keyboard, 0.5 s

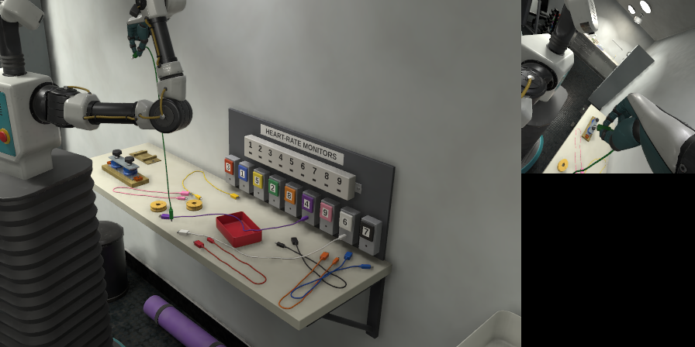R -367 350 1691, -18 96 20, -73 -27 63, 0, tips 16 36 124, 16 56 125, 6 45 63, -10 43 56, -22 42 51. Base. Camera 1829, 0 41 91, 100 -1 0

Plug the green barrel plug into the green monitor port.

> a21 r1 w22 i2 q8 j2
